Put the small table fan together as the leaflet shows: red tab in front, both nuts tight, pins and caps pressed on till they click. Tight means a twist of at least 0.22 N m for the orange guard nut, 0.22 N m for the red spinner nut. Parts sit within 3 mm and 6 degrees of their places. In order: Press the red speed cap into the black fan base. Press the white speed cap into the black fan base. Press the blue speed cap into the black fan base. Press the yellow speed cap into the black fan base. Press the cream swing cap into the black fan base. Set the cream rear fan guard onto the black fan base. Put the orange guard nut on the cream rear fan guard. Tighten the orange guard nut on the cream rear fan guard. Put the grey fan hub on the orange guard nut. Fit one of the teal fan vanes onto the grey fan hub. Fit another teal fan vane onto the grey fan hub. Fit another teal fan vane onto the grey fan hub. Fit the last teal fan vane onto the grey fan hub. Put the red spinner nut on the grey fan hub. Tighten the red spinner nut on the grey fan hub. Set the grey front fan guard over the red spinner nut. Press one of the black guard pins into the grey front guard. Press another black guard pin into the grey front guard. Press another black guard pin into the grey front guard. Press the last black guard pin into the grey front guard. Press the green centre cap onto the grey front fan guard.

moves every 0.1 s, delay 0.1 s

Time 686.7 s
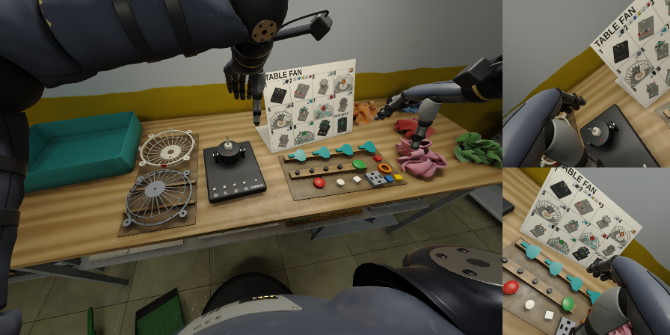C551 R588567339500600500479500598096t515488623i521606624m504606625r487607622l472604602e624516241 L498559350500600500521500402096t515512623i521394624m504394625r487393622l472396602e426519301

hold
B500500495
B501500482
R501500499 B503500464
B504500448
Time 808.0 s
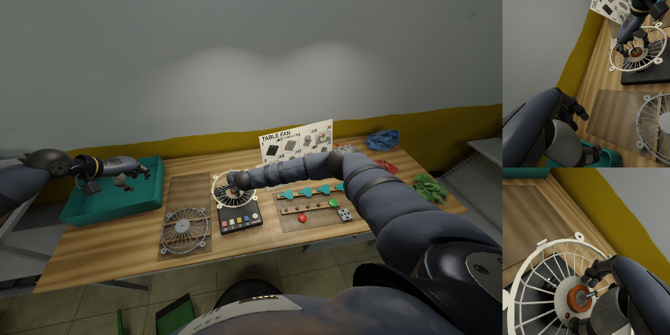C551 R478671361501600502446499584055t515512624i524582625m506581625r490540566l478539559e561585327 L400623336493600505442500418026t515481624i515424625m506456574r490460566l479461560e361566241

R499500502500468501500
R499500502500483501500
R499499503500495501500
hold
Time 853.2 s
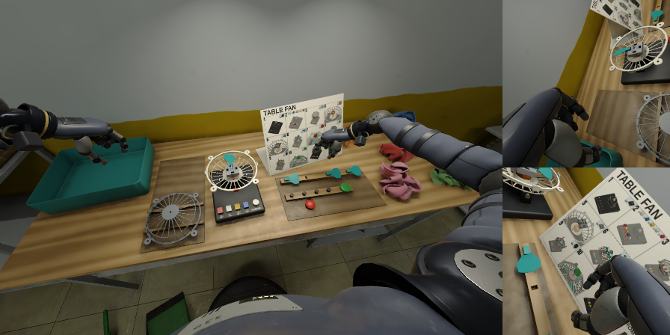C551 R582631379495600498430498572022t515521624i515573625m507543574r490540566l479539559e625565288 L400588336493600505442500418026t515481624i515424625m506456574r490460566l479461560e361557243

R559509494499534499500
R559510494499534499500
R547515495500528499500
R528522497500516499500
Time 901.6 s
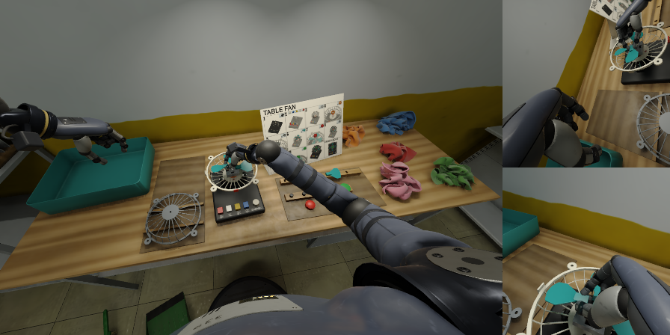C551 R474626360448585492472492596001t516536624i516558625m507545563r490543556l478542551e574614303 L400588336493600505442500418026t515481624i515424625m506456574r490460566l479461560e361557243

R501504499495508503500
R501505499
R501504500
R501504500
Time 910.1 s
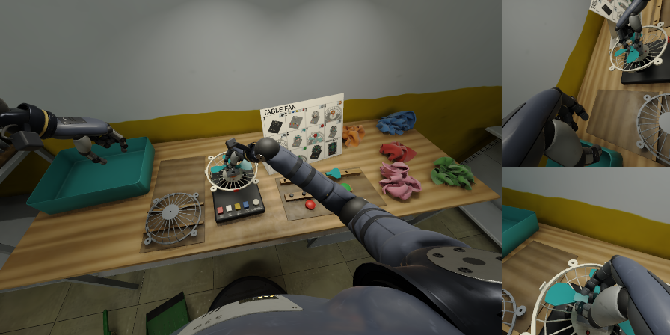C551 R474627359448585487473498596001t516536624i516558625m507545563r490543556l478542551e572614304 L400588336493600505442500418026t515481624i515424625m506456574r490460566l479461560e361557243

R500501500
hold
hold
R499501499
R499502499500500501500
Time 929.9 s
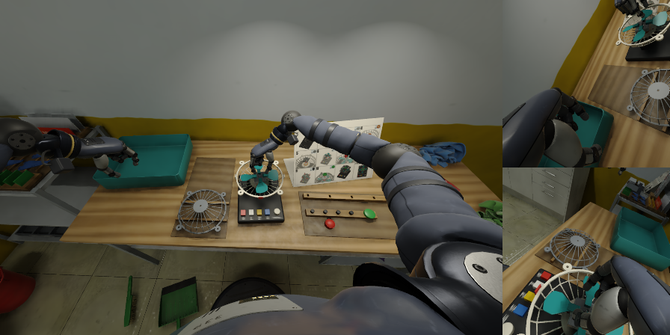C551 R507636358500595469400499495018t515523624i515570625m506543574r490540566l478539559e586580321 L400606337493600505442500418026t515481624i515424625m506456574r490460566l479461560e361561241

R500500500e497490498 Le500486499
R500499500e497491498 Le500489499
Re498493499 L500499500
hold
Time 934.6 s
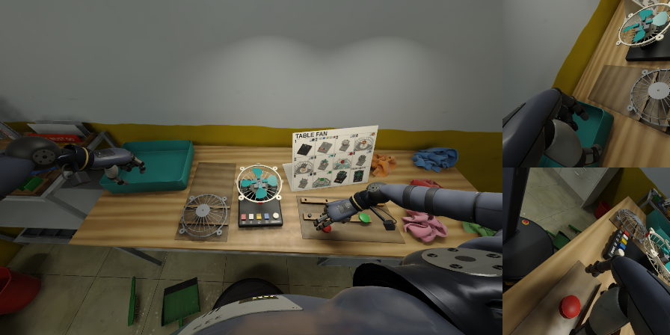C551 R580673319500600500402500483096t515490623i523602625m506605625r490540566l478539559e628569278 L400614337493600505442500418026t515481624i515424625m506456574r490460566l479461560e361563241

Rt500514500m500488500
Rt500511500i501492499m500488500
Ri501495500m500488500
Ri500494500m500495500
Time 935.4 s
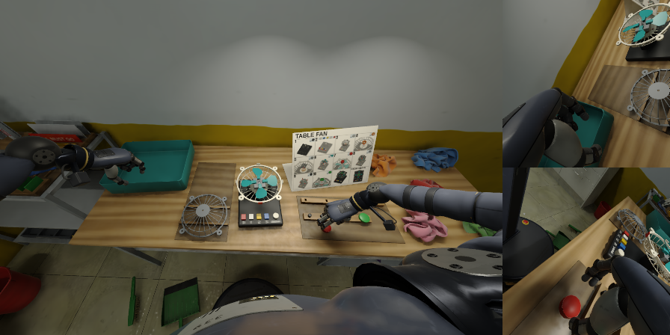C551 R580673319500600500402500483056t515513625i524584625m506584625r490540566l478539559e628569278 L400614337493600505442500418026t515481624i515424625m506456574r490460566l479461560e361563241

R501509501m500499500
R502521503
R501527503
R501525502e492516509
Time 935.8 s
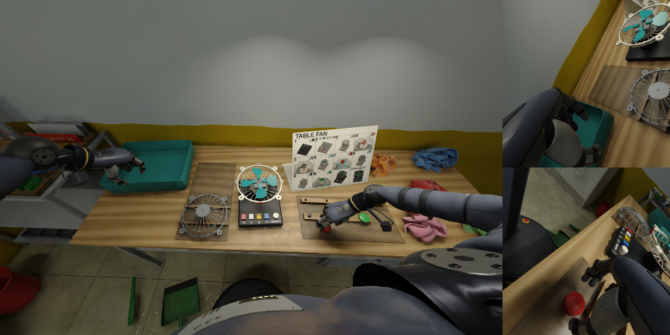C551 R581679320500600499402500483057t515511625i524583625m506583625r490540566l478539559e627572279 L400614337493600505442500418026t515481624i515424625m506456574r490460566l479461560e361563241

R500517501
hold
R500501499
hold
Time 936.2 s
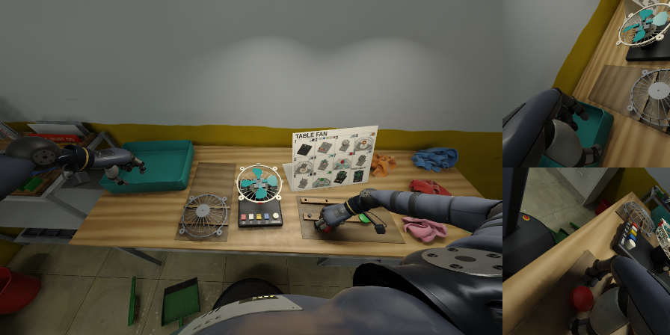C551 R580685320500600500402500483057t515511625i524583625m506583625r490540566l478539559e625577282 L400614337493600505442500418026t515481624i515424625m506456574r490460566l479461560e361563241

Rt500501500i500498500m500498500
Rt500509500i500490500m500490500
Rt500511500i500488500m500488500
Rt500511500i500488500m500488500
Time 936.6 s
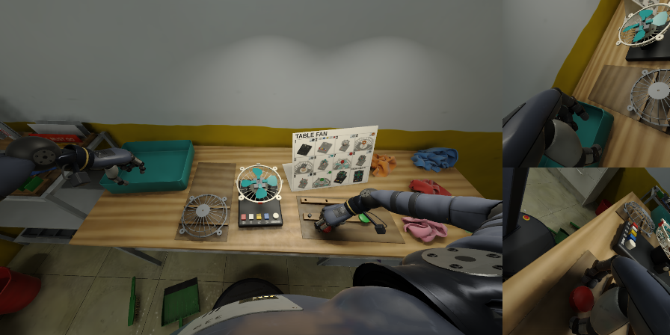C551 R581685320500600500402500483048t515515625i524578625m506578625r490540566l478539559e625577282 L400614337493600505442500418026t515481624i515424625m506456574r490460566l479461560e361563241

Rt500510500i500495500m500495500
Rt500503500i500495500m500495500
Rt501507498i499497499m500496498
Rt502518495i499491498m500491497r500501498l501500498
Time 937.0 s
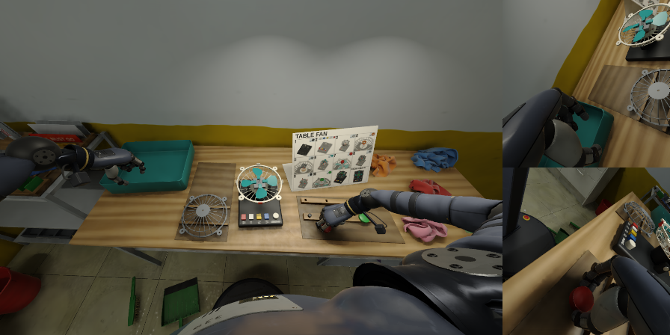C551 R581685320500600500402500483034t515521625i524570626m506570626r490540566l478539559e625577282 L400614337493600505442500418026t515481624i515424625m506456574r490460566l479461560e361563241

Rt503530490i498486496m499487495r500500497
Rt503530490m499486495l501501497
Rt503530490i498484496m499484495r500500497
Rt502530490i498483495r500500497l501500498
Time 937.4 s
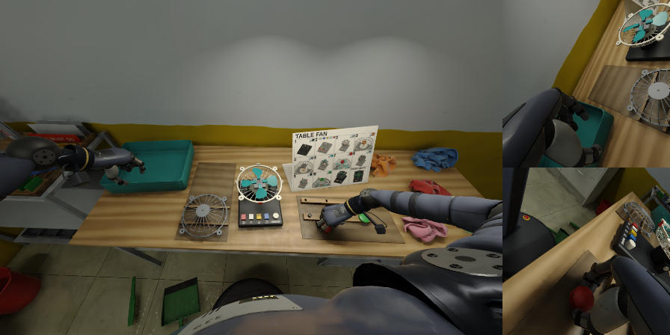C551 R581685320500600500402500483031t515524624i524570625m505569625r490540563l479540557e625577282 L400614337493600505442500418026t515481624i515424625m506456574r490460566l479461560e361563241

Rt502529491m500485495l500500498
R500497500t501521494i499488497m501490496r500500497l500500498
R500492500t501520494i499489497l500500498
R500486500t501520495m500491497r500501497l500501498
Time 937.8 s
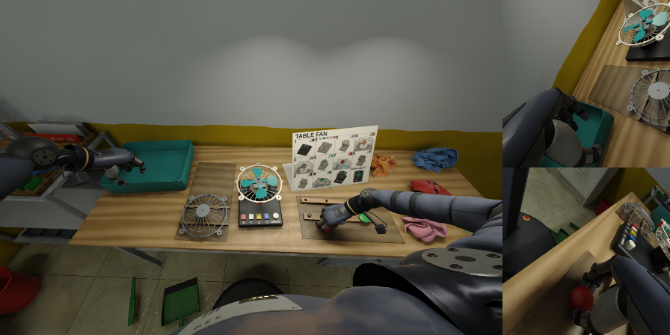C551 R580684320500600500402500483031t515523624i524569625m506569625r490540560l479540554e625577281 L400614337493600505442500418026t515481624i515424625m506456574r490460566l479461560e361563241

R501481500l500501498
R500480500t501521494m500490496r500501498l500501498
R500483500t501522494r500501498
R500490500l500501499
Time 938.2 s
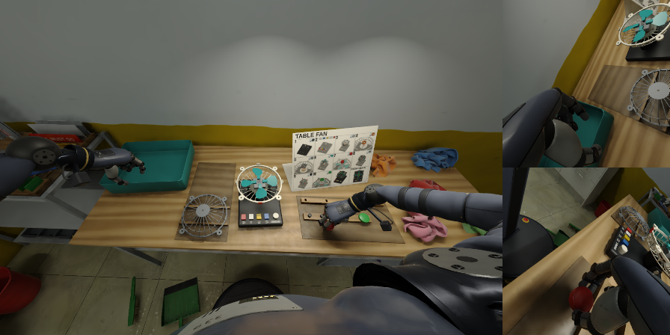C551 R581676320500600500402500483031t515523624i524569625m506569625r490541557l478541552e627572280 L400614337493600505442500418026t515481624i515424625m506456574r490460566l479461560e361563241

Rr500501499
Rr500502499
hold
R499499500
R495492503
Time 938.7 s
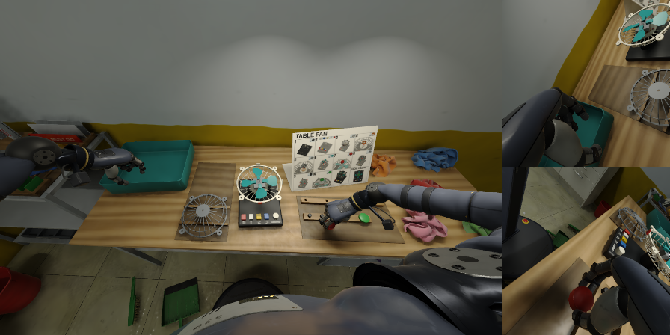C551 R580674320500600500402500483031t515523624i524569625m506569625r490543556l478542551e628570279 L400614337493600505442500418026t515481624i515424625m506456574r490460566l479461560e361563241

R488481507500499500500
R476474514
R464473521500498500500
R457474525500498500500
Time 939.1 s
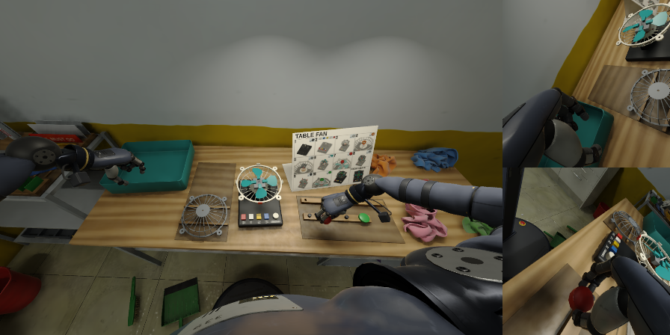C551 R573666325500600500402500482031t515523624i524569625m506569625r490543556l478542551e628569280 L400614337493600505442500418026t515481624i515424625m506456574r490460566l479461560e361563241

R456474526500498500500
R456474526500498500500
R455475526500498500500
R454477526500498500500e479511531
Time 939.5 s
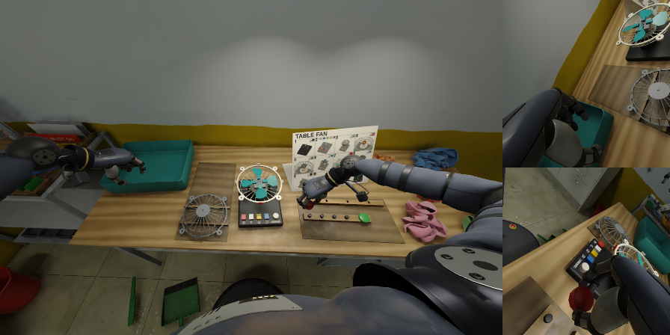C551 R552654337500600500402500478031t515523624i524569625m506569625r490543556l478542551e621575291 L400614337493600505442500418026t515481624i515424625m506456574r490460566l479461560e361563241

R453480527500498500500e475510533
R452483528500498500500e471511534
R452485528500498500500e467511534
R452487527501497500500e464509533
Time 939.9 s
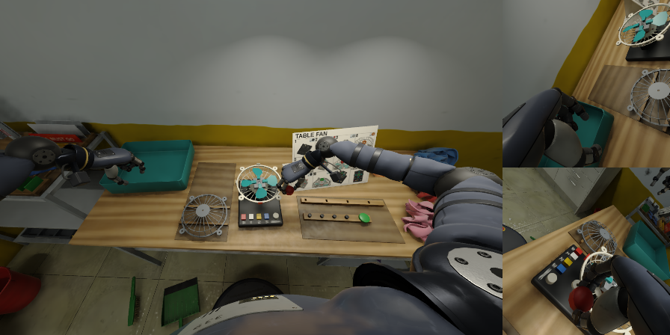C551 R534647347500600499403500475031t515523624i524569625m506569625r490543556l478542551e612578302 L400614337493600505442500418026t515481624i515424625m506456574r490460566l479461560e361563241

R452488528501497501500e460507532
R452492527
R454497526500498500500t502524493i498487497m499489496
R467507519t502528491i498486496m499487495
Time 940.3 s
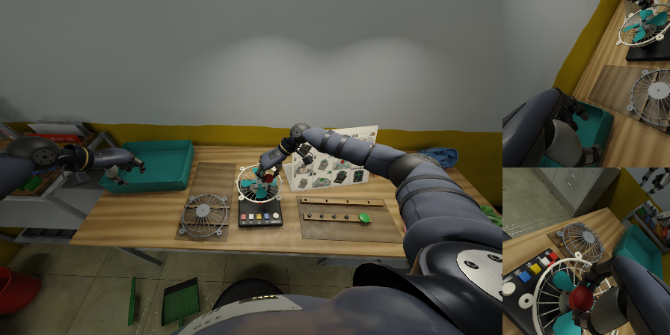C551 R514643359499600499404499472031t515523624i524569625m506569625r490543556l478542551e595582315 L400614337493600505442500418026t515481624i515424625m506456574r490460566l479461560e361563241

R484517509t502525493i498487497m500488496
R496517502m500488496
Rt502521494i498488497m500490497
Rt502522494
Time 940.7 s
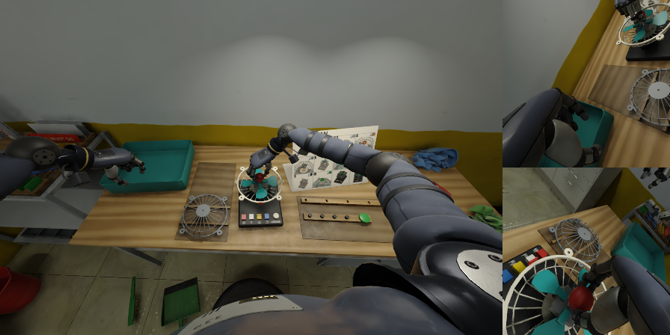C551 R507649363500600499404500471031t515523624i524569625m506569625r490543556l478542551e585586320 L400614337493600505442500418026t515481624i515424625m506456574r490460566l479461560e361563241

hold
hold
Re500505498
Re497515494
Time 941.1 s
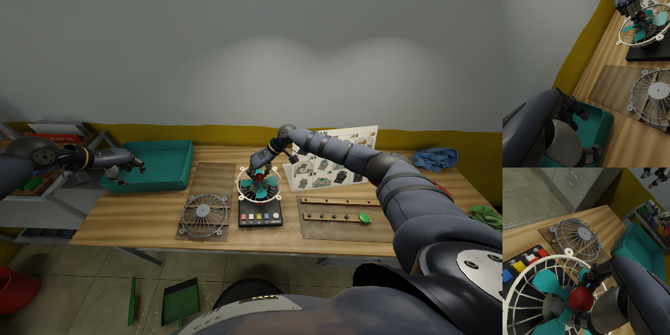C551 R507649363500600500404500471031t515523624i524569625m506569625r490543556l478542551e585586320 L400614337493600505442500418026t515481624i515424625m506456574r490460566l479461560e361563241

Re495521491
Re493523490
R500500500e492523490
Re489523490
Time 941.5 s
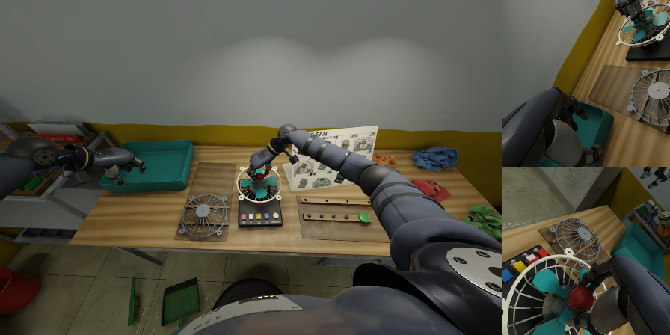C551 R507649363500600499404499471031t515523624i524569625m506569625r490543556l478542551e582596316 L400614337493600505442500418026t515481624i515424625m506456574r490460566l479461560e361563241

Re488522490
R500500500e486522490
Re484521490
Re482520489
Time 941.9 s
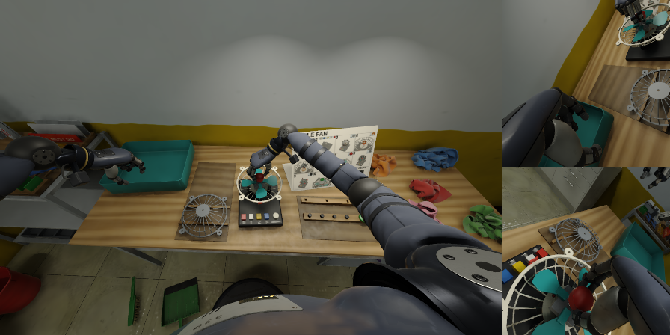C551 R507648363500600499404499471031t515523624i524569625m506569625r490543556l478542551e578603312 L400614337493600505442500418026t515481624i515424625m506456574r490460566l479461560e361563241

Re480519489
Re480518490
hold
hold
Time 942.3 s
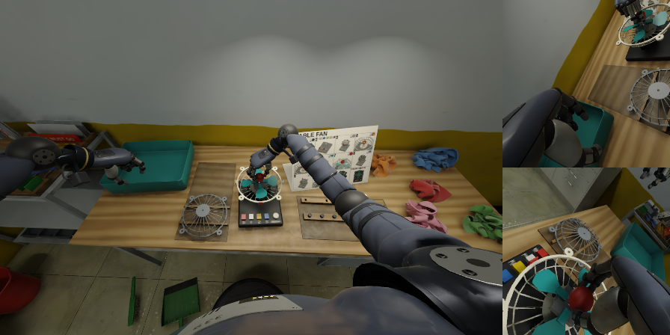C551 R507648363499600499404499471031t515523624i524569625m506569625r490543556l478542551e569612307 L400614337493600505442500418026t515481624i515424625m506456574r490460566l479461560e361563241

hold
R501500500
R501503500501500500500
R501505500502500500500
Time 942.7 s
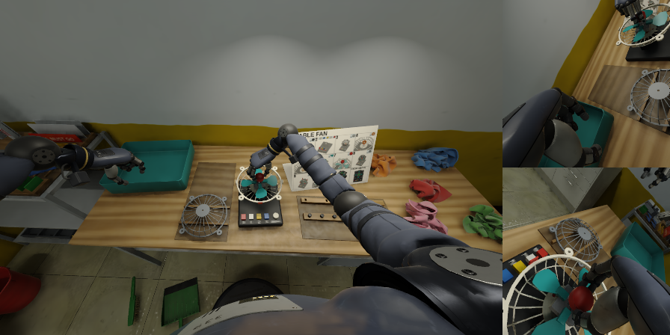C551 R507649363500600500404500471031t515523624i524569625m506569625r490543556l478542551e569612307 L400614337493600505442500418026t515481624i515424625m506456574r490460566l479461560e361563241

R501506499
R501505500
R501504500
R500503500
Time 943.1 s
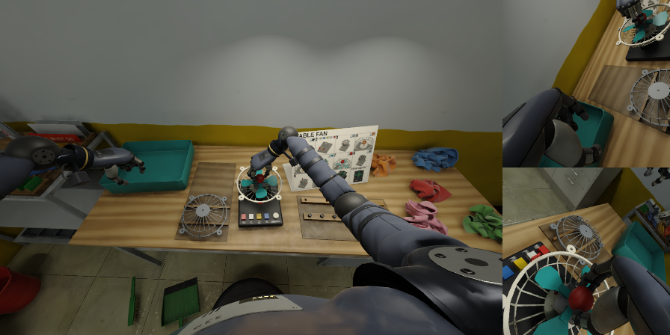C551 R508651363500600501404500471031t515523624i524569625m506569625r490543556l478542551e570613307 L400614337493600505442500418026t515481624i515424625m506456574r490460566l479461560e361563241

hold
Rt502525493i498486496m500489496
Rt502528491i498485495m500487495
Rt503531490i498484495m500486495
hold
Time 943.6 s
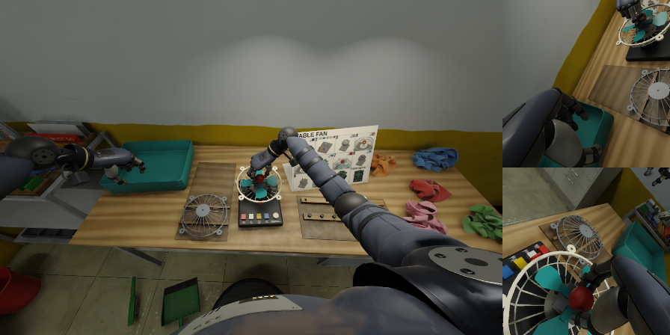C551 R507651363500600501404500471030t515523624i524569625m506568625r490543556l478542551e570613307 L400614337493600505442500418026t515481624i515424625m506456574r490460566l479461560e361563241

R500499500
R500495500
R500494500t503527492i497486496m499488496
R500495500t502520494i498489497m500491497
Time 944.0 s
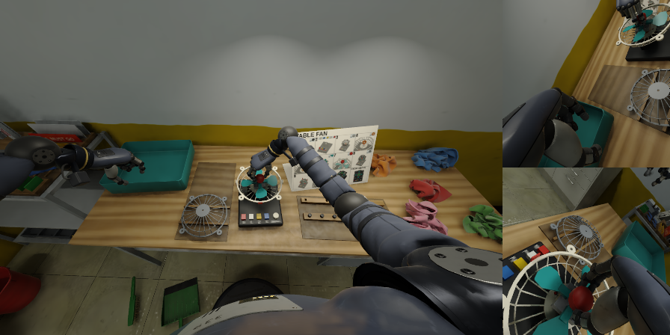C551 R507650363500600501404500471030t515523624i525568625m506568625r490543556l478542551e570612307 L400614337493600505442500418026t515481624i515424625m506456574r490460566l479461560e361563241

Rt502520495m500492497
Ri498490497
Ri498489497
Rt502522494m500491497
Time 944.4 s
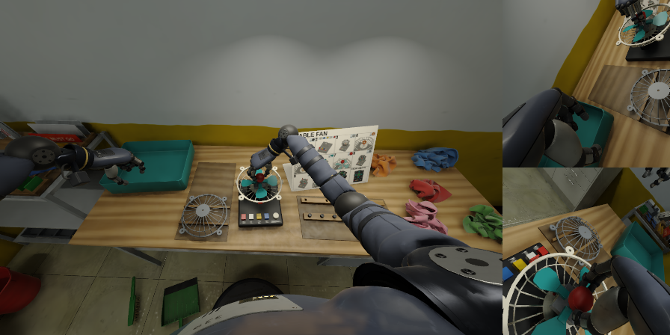C551 R507649363500600501404500471031t515523624i524569625m506568625r490543556l478542551e570612307 L400614337493600505442500418026t515481624i515424625m506456574r490460566l479461560e361563241

hold
hold
R500502499
R500503499501500499500
R499504499
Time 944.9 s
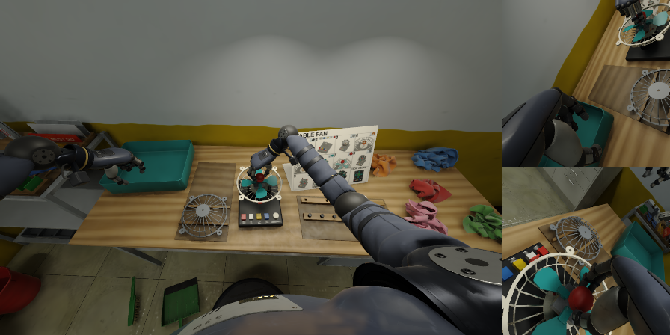C551 R507650363500600502404501471031t515523624i524569625m506568625r490543556l478542551e570612307 L400614337493600505442500418026t515481624i515424625m506456574r490460566l479461560e361563241

R500504500
R500505500
R500504500
hold
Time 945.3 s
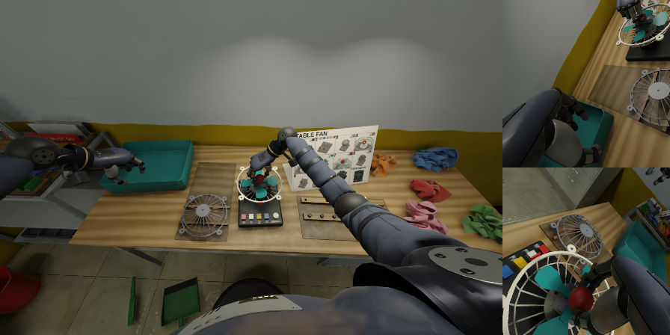C551 R507652363501600502404501471031t515523624i524569625m506568625r490543556l478542551e570613306 L400614337493600505442500418026t515481624i515424625m506456574r490460566l479461560e361563241

hold
hold
R501501500
R501503500
R501504500
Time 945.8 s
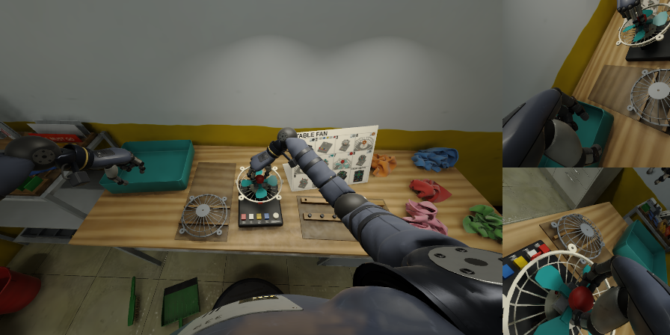C551 R507652363501600502404501471031t515523624i524569625m506568625r490543556l478542551e570613306 L400614337493600505442500418026t515481624i515424625m506456574r490460566l479461560e361563241

R501504500
hold
Rt502525493i498486496m500489496
Rt502528492i498485496m499487496
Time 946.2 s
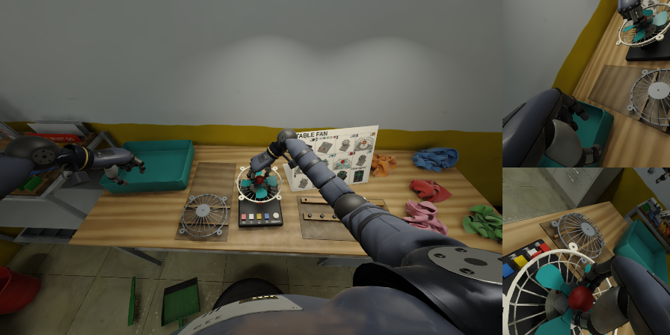C551 R507653363500600502404501471030t515523624i524569625m506568625r490543556l478542551e570613306 L400614337493600505442500418026t515481624i515424625m506456574r490460566l479461560e361563241

Rt503531490i498483495m499486495
R501500499500502500500t503530490
R501500500500512500500
R501501500500525500500e507513481
R501501500500538499500t503526492i497485496m500488495
R501501500500547499500t504528491i497484496m500487495
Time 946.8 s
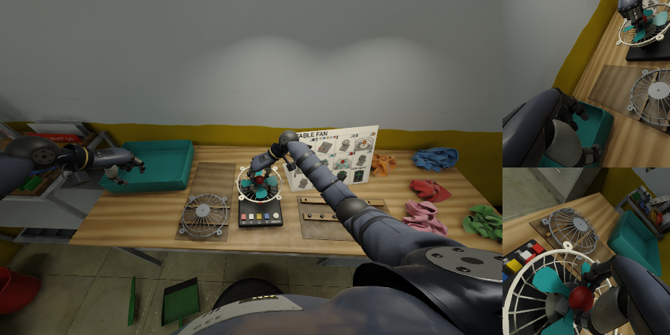C551 R507653363501600502401501489030t514524624i524569625m506568625r490543556l478542551e571616302 L400614337493600505442500418026t515481624i515424625m506456574r490460566l479461560e361563241

R501501500500550500500t504527491e502523466
R501501500500551500500t503526492i498485496
R501501500500551499500m500488496
R501501500500551499500e470519471
